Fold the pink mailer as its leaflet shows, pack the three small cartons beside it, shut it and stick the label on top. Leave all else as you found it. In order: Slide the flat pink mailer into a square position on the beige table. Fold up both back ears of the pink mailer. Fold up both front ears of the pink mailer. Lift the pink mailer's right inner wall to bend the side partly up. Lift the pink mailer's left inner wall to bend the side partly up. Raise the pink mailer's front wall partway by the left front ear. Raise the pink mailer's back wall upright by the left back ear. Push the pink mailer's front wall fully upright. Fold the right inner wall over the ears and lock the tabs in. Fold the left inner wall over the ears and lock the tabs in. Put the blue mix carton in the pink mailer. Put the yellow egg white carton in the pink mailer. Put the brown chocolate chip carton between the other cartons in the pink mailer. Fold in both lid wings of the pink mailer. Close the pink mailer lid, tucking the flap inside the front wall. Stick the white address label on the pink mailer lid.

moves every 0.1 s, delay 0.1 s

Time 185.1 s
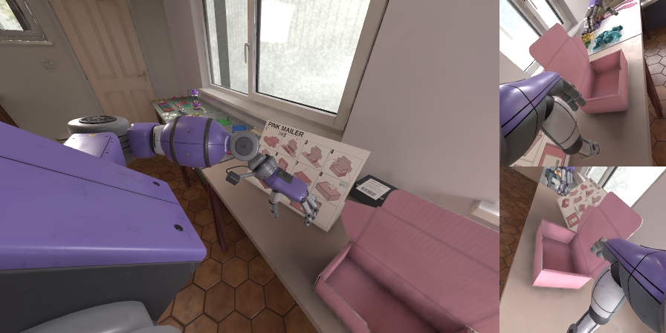C535 R598589236497599517485483597096t515464606i521629607m504630609r487631604e581561137 L527589321516598494409517537063t515492624i521414626m504414625r487413622e425539329 E552534

B499522497
B499523497
B500524496
B500526496
B499526496
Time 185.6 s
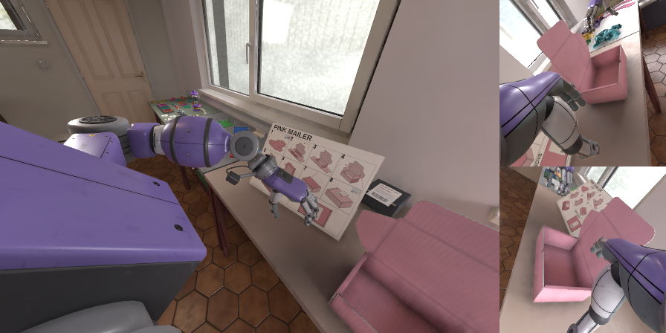C535 R598589236497599517485483597096t515464606i521629607m504630609r487631604e582561137 L527589321516598494409517537063t515492624i521414626m504414625r487413622e425539329 E552534

B499527496
B499528496
B500529496
R500500500 B500530495
B499530495
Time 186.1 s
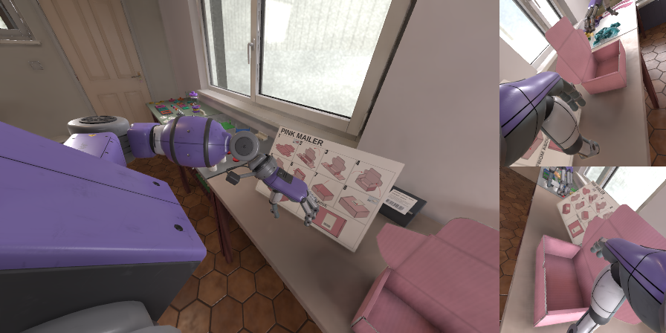C535 R598589236497599517485483597096t515464606i521629607m504630609r487631604e580561138 L527589321516598494409517537063t515492624i521414626m504414625r487413622e425539330 E552534

B499532495
B499532495
B499534495
B500534495
B500534495
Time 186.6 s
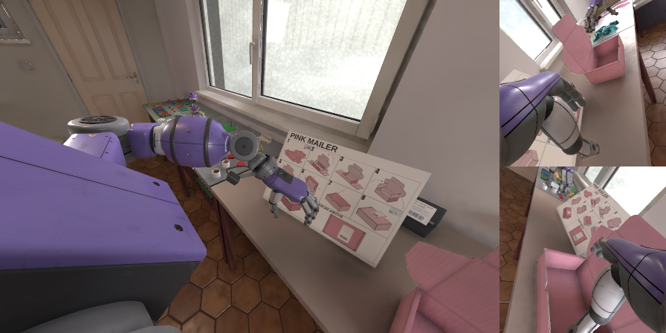C535 R598589236497599517485483597096t515464606i521629607m504630609r487631604e581561137 L527589321516598494409517537063t515492624i521414626m504414625r487413622e425539328 E552534

B499535495
B499536495
B499537494
B499537494
B499538494
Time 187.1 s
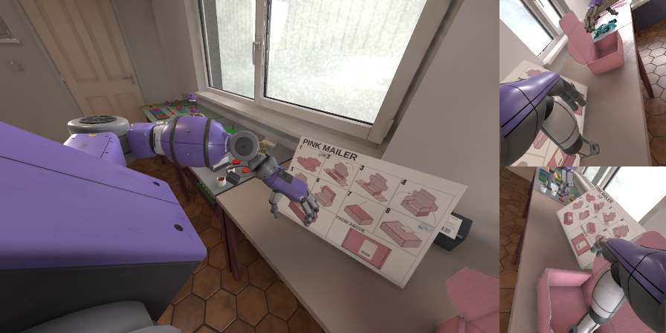C535 R598589236497599517485483597096t515464606i521629607m504630609r487631604e581561137 L527589321516598494409517537063t515492624i521414626m504414625r487413622e426539328 E552534

B500538494
B500540494
B499539495
B499539494
L500500499 B499540494
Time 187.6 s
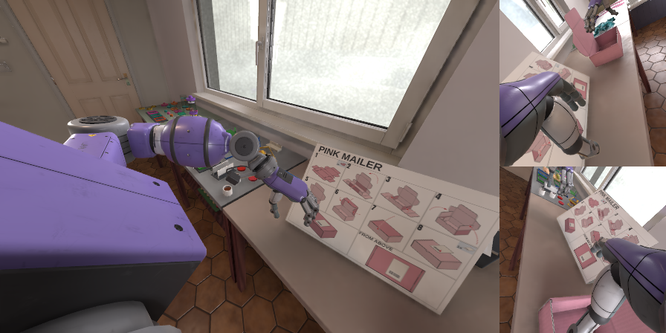C535 R598589236497599517485483597096t515464606i521629607m504630609r487631604e581561136 L527589321516598494409517537063t515492624i521414626m504414625r487413622e425539328 E552534

B499541494
B499541494
B499541494
B499541494
B500541494
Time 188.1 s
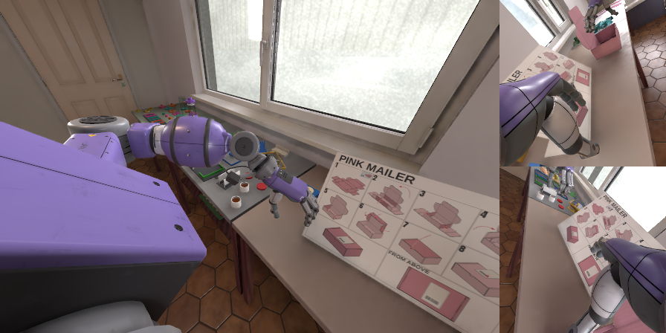C535 R598589236497599517485483597096t515464606i521629607m504630609r487631604e581561137 L527589321516598494409517537063t515492624i521414626m504414625r487413622e425539328 E552534

B500541493
B499542493
B499541494
B499541494
B499541494
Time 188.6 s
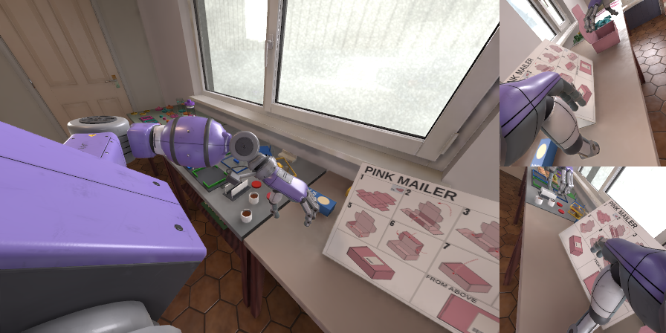C535 R598589236497599517485483597096t515464606i521629607m504630609r487631604e582561137 L528589321516598494409517537063t515492624i521414626m504414625r487413622e426539328 E552534

B499542494
B499542494
B499542494
B499541494
B500540494
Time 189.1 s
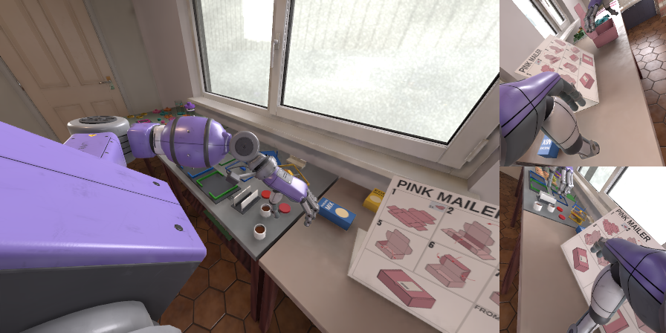C535 R598589236497599517485483597096t515464606i521629607m504630609r487631604e581561137 L527589321516598494409517537063t515492624i521414626m504414625r487413622e426539328 E552534

B500540494
B499540494
B499540494
B499539494
B499539494
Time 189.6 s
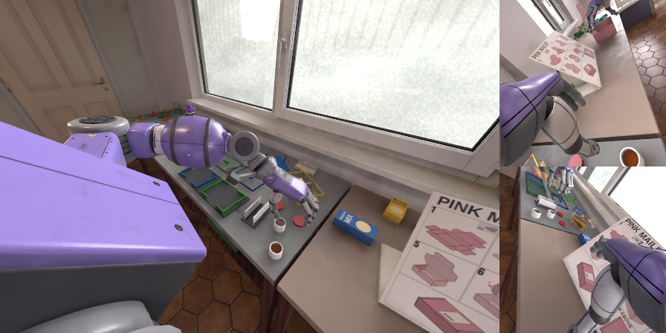C535 R598589236497599517485483597096t515464606i521629607m504630609r487631604e582561137 L528589321516598494409517537063t515492624i521414626m504414625r487413622e426539328 E552534

B499539494
B499539494
B500538494
B500536494
B499535495
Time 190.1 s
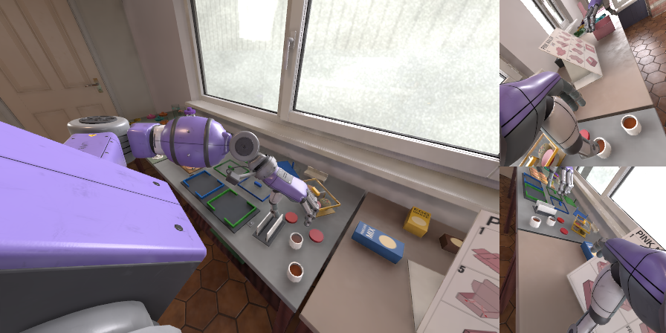C535 R598589236497599517485483597096t515464606i521629607m504630609r487631604e582561137 L528589321516598494409518537063t515492624i521414626m504414625r487413622e426539328 E552534

B499535495
B499536495
B499535495
B499534495
B500532495
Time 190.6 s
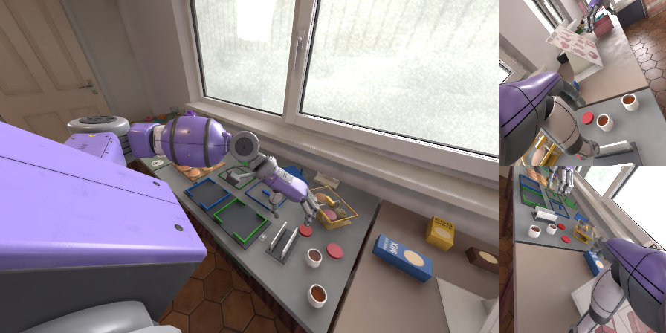C535 R598589236497599517485483597096t515464606i521629607m504630609r487631604e582561137 L528589321516598494409518537063t515492624i521414626m504414625r487413622e426539328 E552534

B500532495
B499531495
B499530495
B499530496
B500529496
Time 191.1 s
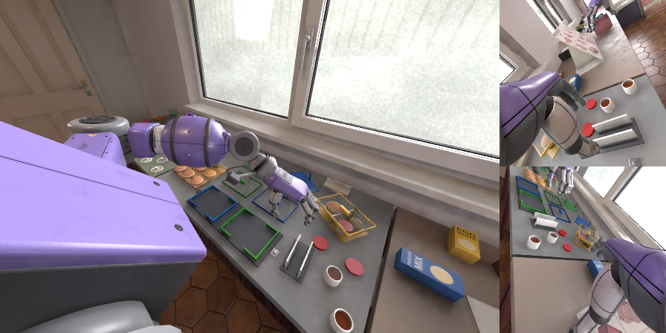C535 R598589236497599517485483597096t515464606i521629607m504630609r487631604e581561137 L527589321516598494409518537063t515492624i521414626m504414625r487413622e426539328 E552534

B500527496
B499526496
B499525496
B500524496
B500523497
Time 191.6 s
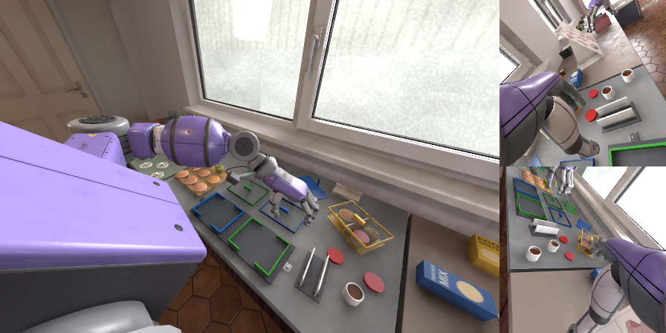C535 R598589236497599517485483597096t515464606i521629607m504630609r487631604e581561138 L528589321516598494409518537063t515492624i521414626m504414625r487413622e425539330 E552534

B499522497
B499521497
B500520497
B500519497
B500517497
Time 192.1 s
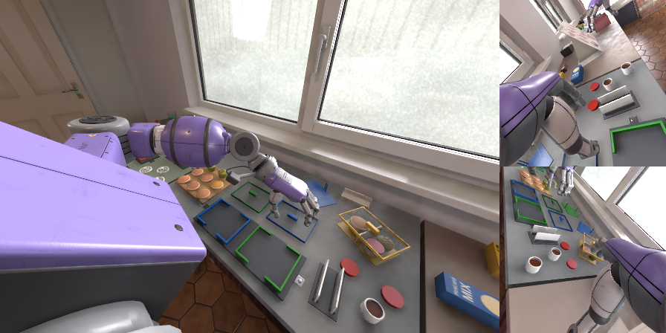C535 R598589236497599517485483597096t515464606i521629607m504630609r487631604e582561137 L528589321516598494409518537063t515492624i521414626m504414625r487413622e426539329 E552534

B499516497
B499515498
B500514498
B500513498
B500511498
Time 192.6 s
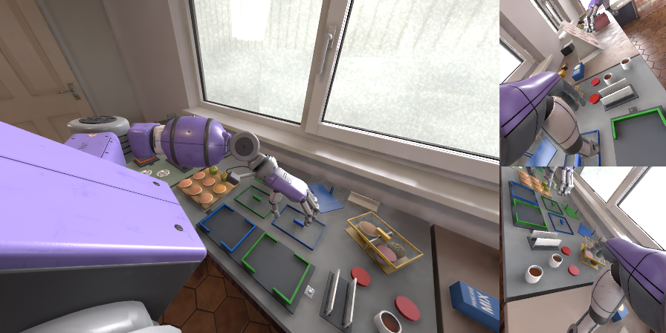C535 R598589236497599517485483597096t515464606i521629607m504630609r487631604e582561137 L528589321516598494409518537063t515492624i521414626m504414625r487413622e426539329 E552534

B500510499
B500509499
B499508499
B499506499
B500505499
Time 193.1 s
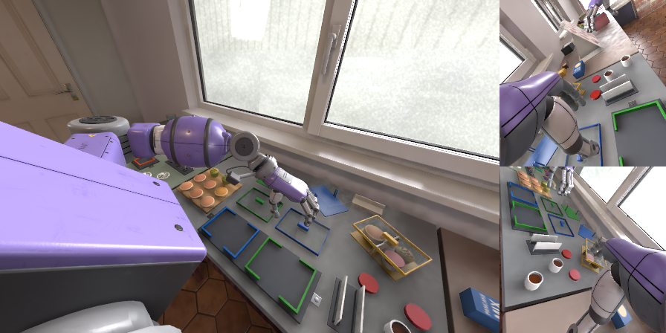C535 R598589236497599517485483597096t515464606i521629607m504630609r487631604e581561137 L527589321516598494409518537063t515492624i521414626m504414625r487413622e425539328 E552534

B500504499
hold
hold
hold
hold
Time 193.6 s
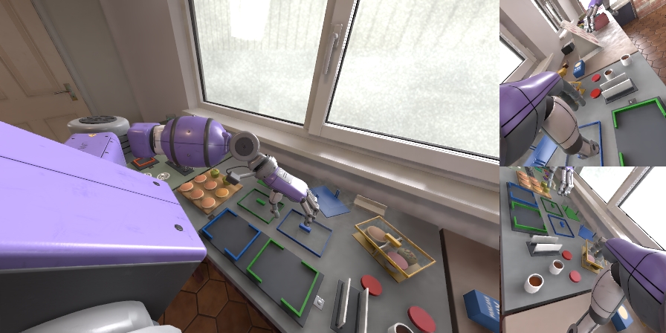C535 R598589236497599517485483597096t515464606i521629607m504630609r487631604e582561137 L528589321516598494409518537063t515492624i521414626m504414625r487413622e426539328 E552534

hold
hold
E491499
E470499
E441498
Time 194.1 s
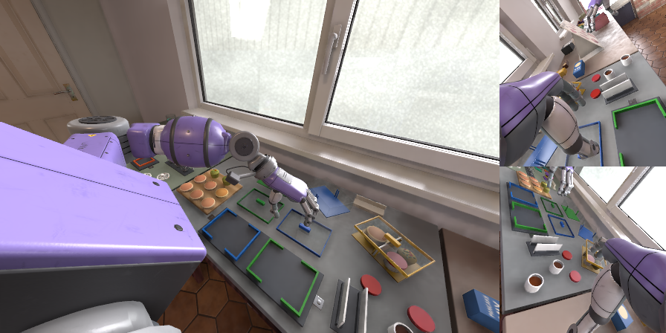C535 R598589237497599517485483597096t515464606i521629607m504630609r487631604e582561137 L527589321516598494408517536063t515492624i521414626m504414625r487413622e425539328 E551534

E409497
E382496
E360495
E346495
E341495
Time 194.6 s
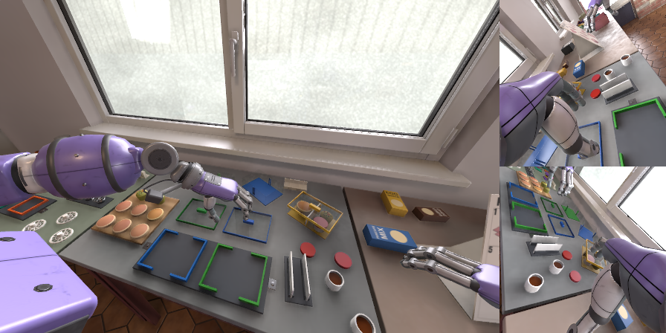C533 R577590288488599513434483573096t515464606i521629607m504630609r487631604e618561196 L472590320517598504404517480063t515492624i521414626m504414625r487413622e383540270 E518533

E346495
E359495
E380496
E408497
E443498
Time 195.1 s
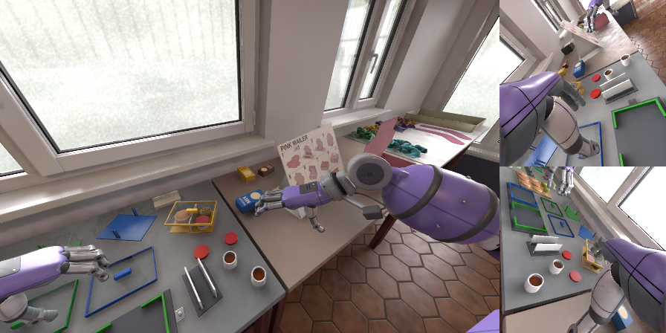C532 R519590323483599502402483512096t515464606i521629607m504630609r487631604e610562281 L418590278510598514440517422063t515492624i521414626m504414625r487413622e384540182 E477532

hold
hold
hold
hold
hold
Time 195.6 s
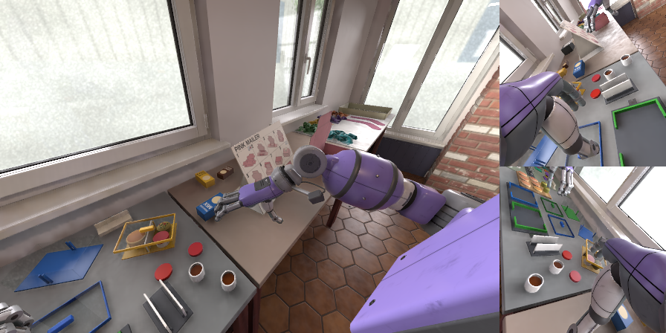C532 R499591325483599499402483492096t515464606i521629607m504630609r487631604e597562301 L410591261507598516457517411063t515492624i521414626m504414625r487413622e395541159 E466532

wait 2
Rt500501501i500499502
Rt501506506i501493508m500496504r500489506
Rt503513511i502484513m501488510r500445508
Rt500519513i502482513m502482513r502416482
Rt499518511i501484510m502482512r502428457
Rt500512506i501489505m501487507r503466459
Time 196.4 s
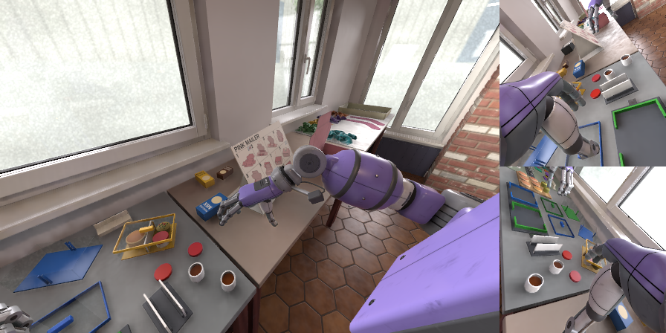C532 R499591325483599499402483492096t516479619i523614621m506616620r487558602e597562301 L410591261507598516457517411063t515492624i521414626m504414625r487413622e395541159 E466532

Ri500494503
Rt500502501i500498501r501499493
Rt499500500r501500495
hold
R497501504500502499500t500509501i500494501m500495500r500500498
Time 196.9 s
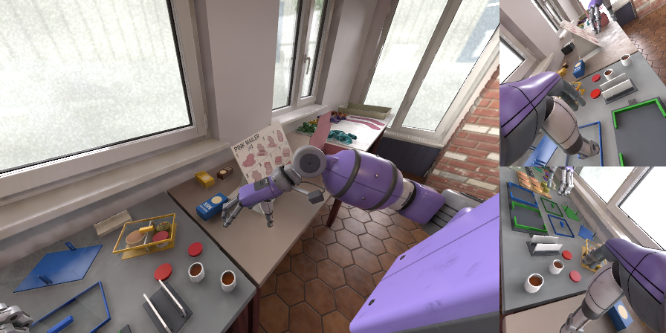C532 R499591325483599499402483492096t515488623i524606624m506606625r490541567e597562301 L410591261507598516457517411063t515492624i521414626m504414625r487413622e395541159 E466532

R487503517501507497500t500514501i500488501m500490500
R478505529502512495500t500511501i500488500m500487500
R475505532502514494500t500506500i500496499m500489500
R475505532502516493500t500503500i500496500m500494500
R475504531502517493500t500506500m500499500
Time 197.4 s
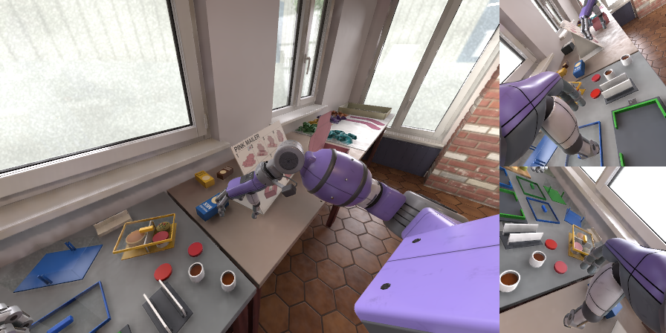C532 R489593338493600503401492513075t515502624i523593625m506591625r490540566e582570310 L410591261507598516457517411063t515492624i521414626m504414625r487413622e395541159 E466532

R476504530502516493500t500502500m500499500
R475505531503516493500
R475506531503516493500
R476506531503516493500
R476506531503516493500
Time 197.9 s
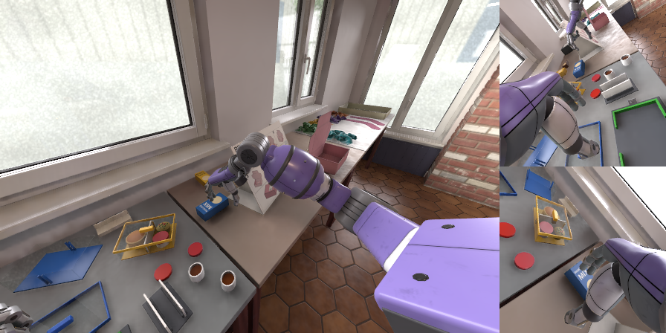C532 R478595353506600506408503538071t515504624i523590625m506590625r490540566e564573316 L410591261507598516457517411063t515492624i521414626m504414625r487413622e395541159 E466532

R476508531502516493500
R477511531502516493500
R476516532503516493500
R478524530503514494500
R482534524502509496500
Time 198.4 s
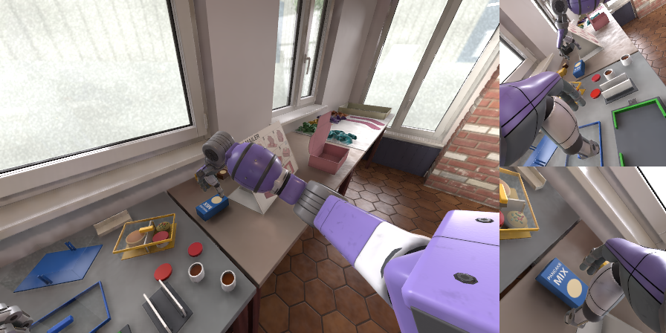C532 R464603372522597506426513566071t515504624i523590625m506590625r490540566e536570320 L410591261507598516457517411063t515492624i521414626m504414625r487413622e395541159 E466532

R488537516501504498500
R495524508
hold
hold
hold
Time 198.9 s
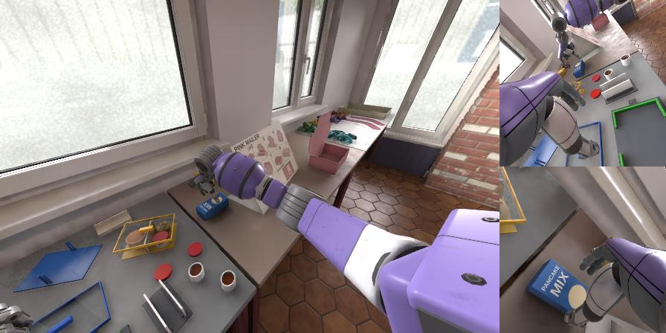C532 R461613376524597506428514568071t515504624i523590625m506590625r490540566e530572319 L410590261507598516457517411063t515492624i521414626m504414625r487413622e395541159 E466532

R501514500500501500500
R501528499
R501531499
R500524500
R500514500
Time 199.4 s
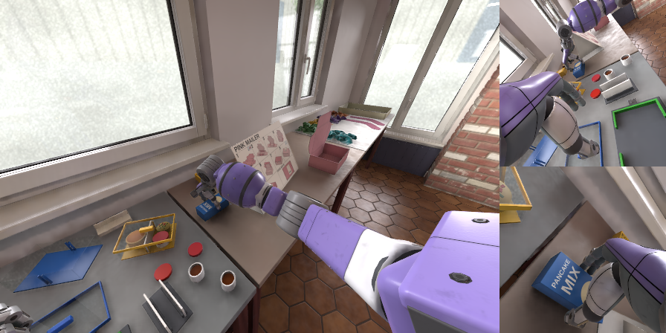C532 R462623376524597505429514569071t515504624i523590625m506590625r490540566e530575317 L410591261507598516457517411063t515492624i521414626m504414625r487413622e395541159 E466532

hold
R500500500
hold
Rt500504500i500497500m500497500
Rt500506500i500495500m500495500
Ri500495500m500495500
Rt500505500i500495500m500495500
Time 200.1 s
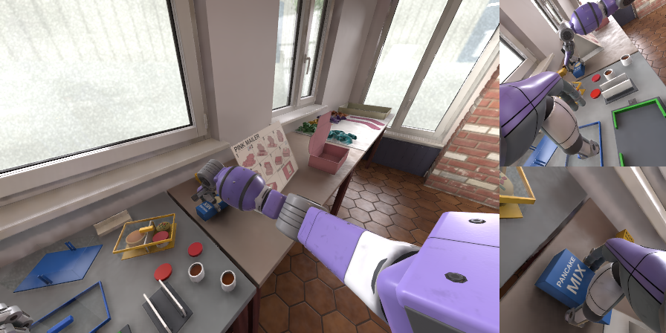C532 R462625376524597506429514569064t515508624i523587625m506587625r490540566e530576316 L410591261507598516457517411063t515492624i521414626m504414625r487413622e395541159 E466532

Rt500505500i500495500m500495500
Ri500495500m500495500
Rt500499500i501500500m500499500
Rt500504500i500499500m500499500
Rt500509500i500497500m500498500r500500497
Rt500513499i499495499m500496499
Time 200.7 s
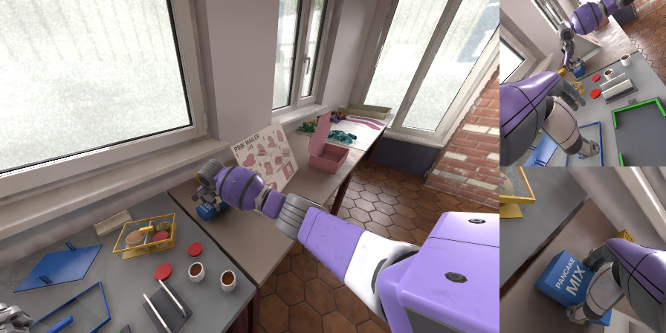C532 R462625376524597505429514569057t515511624i524583625m506582625r490540566e530576316 L410591261507598516457517411063t515492624i521414626m504414625r487413622e395541159 E466532

Rt500511499m500495499r500500497
Rt500511499i500493500m500493499r500500497
hold
Ri500493500r500500497
Rr500500497
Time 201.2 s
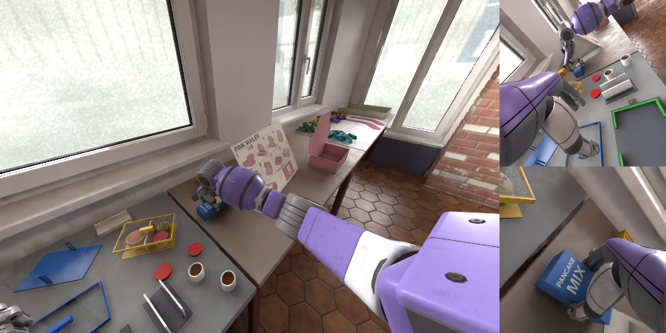C532 R462625376524597506429514569053t515514624i524581625m506582625r490541561e530576316 L410591261507598516457517411063t515492624i521414626m504414625r487413622e395541159 E466532

hold
Rt501512498r500501497
R500496500 L497500499500500501500
R500478500 L481501495499500505500
R500457499t500511499r500501499 L463503490498499510500
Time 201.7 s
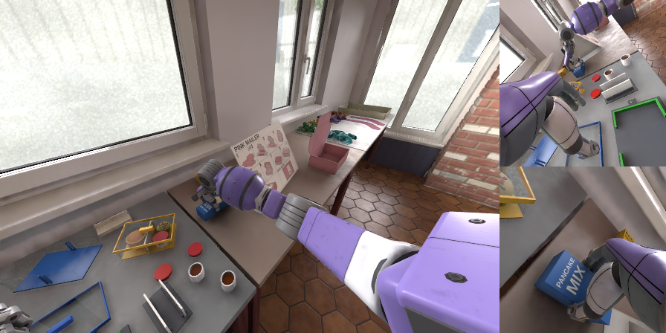C532 R462625376525597505429514569053t515514624i524581625m506581625r490541557e530576316 L409591261507598516457517411063t515492624i521414626m504414625r487413622e395540159 E466532

R502447493500498500500e509482511 L455504487497499512500
R505450487500495500500 L454504487497499513500
R508462479500490500500 L455503488497499513500
R510473473500484500500 L454504488497499513500
R511485470499482499500 L454504488497499513500
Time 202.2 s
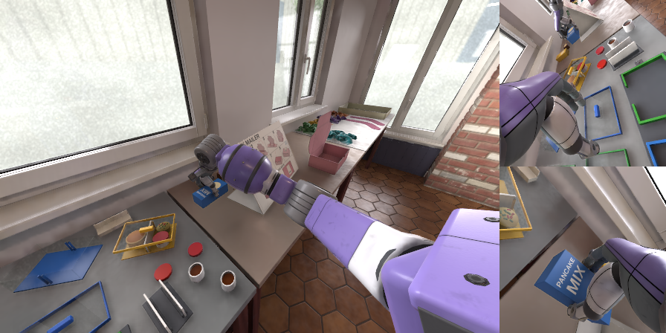C532 R463602370523597508423513563053t515514624i524581625m506581625r490542556e536570320 L386592254486598511456504410063t515492624i521414626m504414625r487413622e396538157 E466532

R511492470499481499500 L454504488497499514500
R511497470499481500500 L455504488497500513500
R512498469500481500500 L457504488497500512500
R511499470499481500500 L474502493498499508500
R511500470499481500500
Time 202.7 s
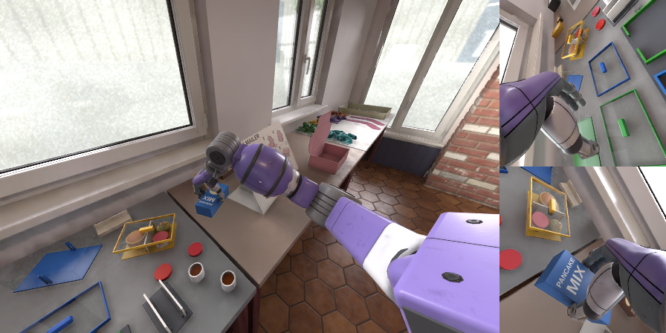C532 R469597355520597516407513533053t515514624i524581625m506581625r490542556e549572320 L360594247463593506457489410063t515492624i521414626m504414625r487413622e396538158 E466532

R511499470499481500500 L500500500
R511499470499482500500
R512499470499481500500
R511499471500481500500
R512499470500481500500
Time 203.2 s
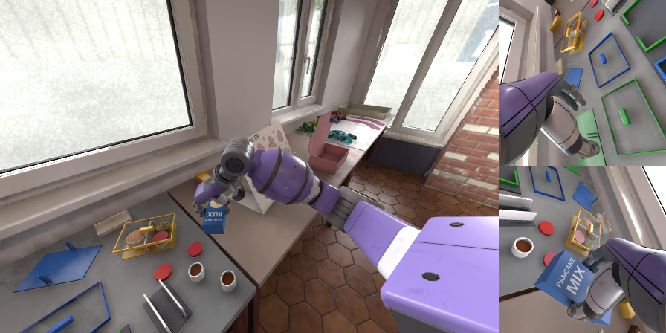C532 R475597339513597521401513499053t515514624i524581625m506581625r490542556e560573317 L358595247460592505459487410063t515492624i521414626m504414625r487414622e396539158 E466532

R512499470499482499500
R512498468499484499500
R512498468499486500500
R508499479500491500500
hold
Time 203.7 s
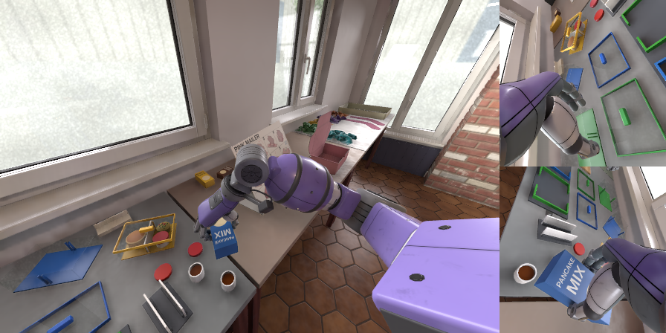C532 R482596322506597525407514467053t515514624i524581625m506581625r490542556e569572315 L358595247461592505459487410063t515492624i521414626m504414625r487414622e396539158 E466532

R500500500
R500499500499500500500t501512499r500501500
R500499500
hold
R499498497
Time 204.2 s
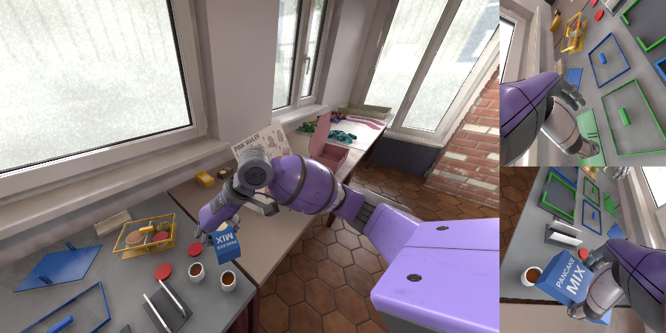C532 R482596320505597524408514464053t516514624i524581625m506581625r490543556e570572315 L358595247460592505459487410063t515492624i521414626m504414625r487414622e396538158 E466532

R499494483500496500500e498497502
R498491470500493500500e496498503
R499493477500495500500
R500497491
hold
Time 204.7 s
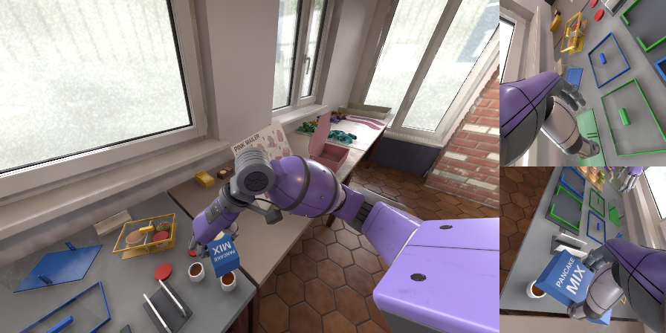C532 R482594311503597525410514458053t516514624i524581625m506581625r490543556e568571316 L358595247461592505459487410063t515492624i521414626m504414625r487414622e396539158 E466532

hold
hold
B503496498
B507488494
B511480490
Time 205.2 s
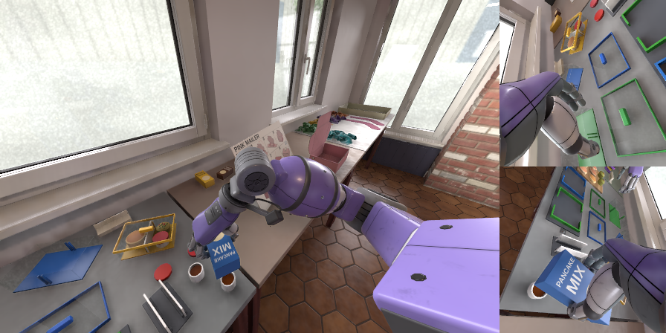C532 R482594311503597525410514458053t516514624i524581625m506581625r490543556e569572316 L358595247461592505459487410063t515492624i521414626m504414625r487414622e396539159 E466532

B515473487
B518470485
B518469485
B516471486
B514475488
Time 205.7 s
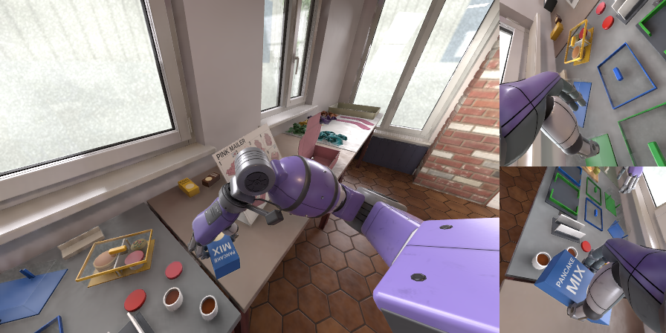C532 R482594311503597525410514458053t516514624i524581625m506581625r490543556e570571316 L358595247461592505459487410063t515492624i521414626m504414625r487414622e396538160 E466532

B511481490
R499499499 B506490494
hold
B500500500
hold
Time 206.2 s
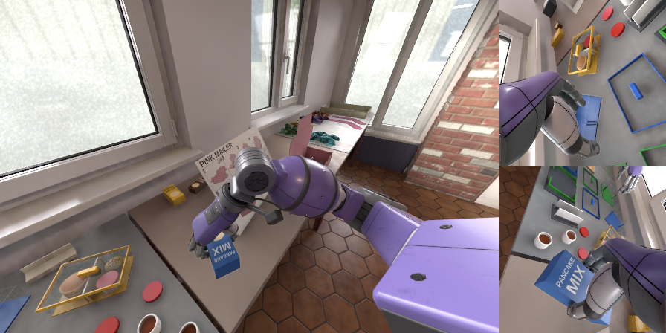C532 R482594311503597524410513458053t516514624i524581625m506581625r490543556e568571315 L358594247460592504459487410063t515492624i521414626m504414625r487414622e395538157 E466532

B501498499
B502496498
B503495498
B503495498
B503495497
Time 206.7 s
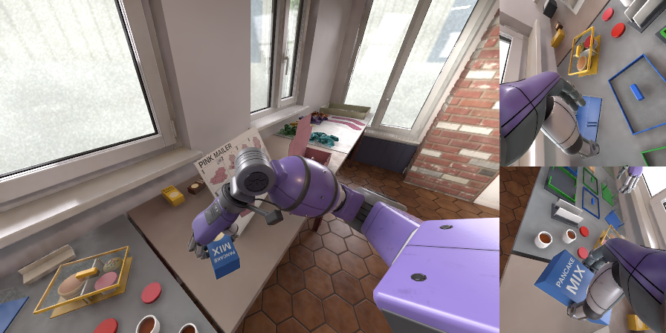C532 R482594311503597525410514458053t516514624i524581625m506581625r490543556e568572316 L358594247460592505459487410063t515492624i521414626m504414625r487414622e396538158 E466532

B504494497
B504493497
B504493497
B504493496
B505492496
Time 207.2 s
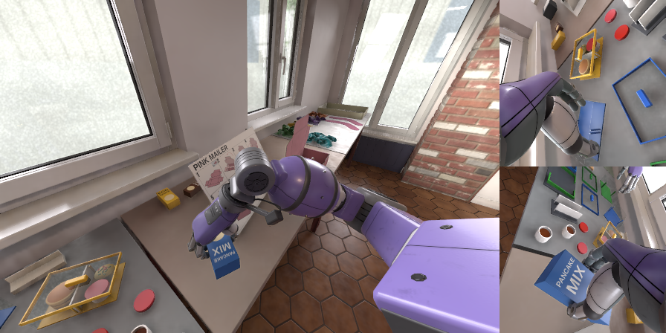C532 R482594311503597525410514458053t516514624i524581625m506581625r490543556e568571315 L358595247460592505459487410063t515492624i521414626m504414625r487414622e396538158 E466532

B505491496
B505491496
B505491495
B505491495
B506491495
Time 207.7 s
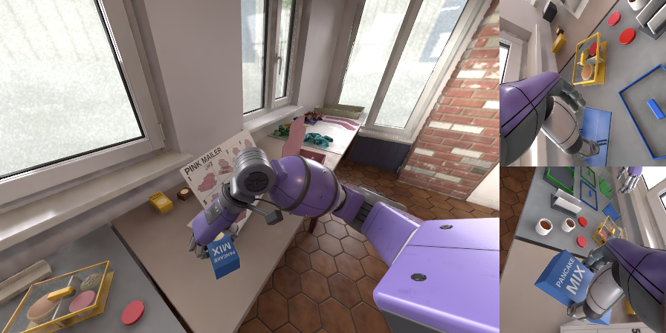C532 R482594311503597525410514458053t516514624i524581625m506581625r490543556e568571315 L358594247460592505459487410063t515492624i521414626m504414625r487414622e395538158 E466532

B506491495
B506491495
B505491496
B505491496
B505491496
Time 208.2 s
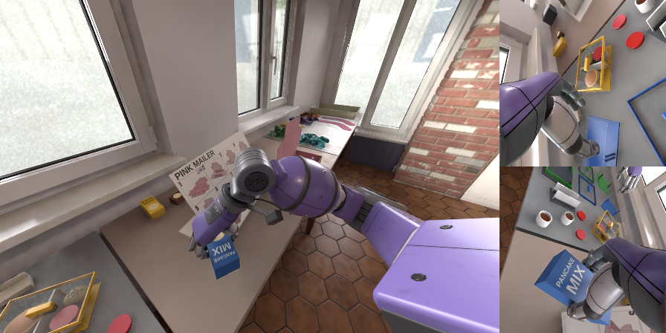C532 R482594311503597525410514458053t516514624i524581625m506581625r490543556e569572316 L358595247460592505459487410063t515492624i521414626m504414625r487414622e396538159 E466532

B505491496
B505492496
B504493496
B504493496
B504493496
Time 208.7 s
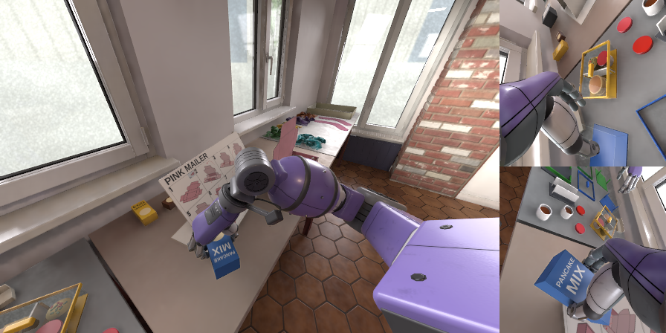C532 R482594311503597525410514458053t516514624i524581625m506581625r490543556e568571315 L358594247460592505459487410063t515492624i521414626m504414625r487414622e396538158 E466532

B503494497
B503495498
B503496498
B502496498
B502497498
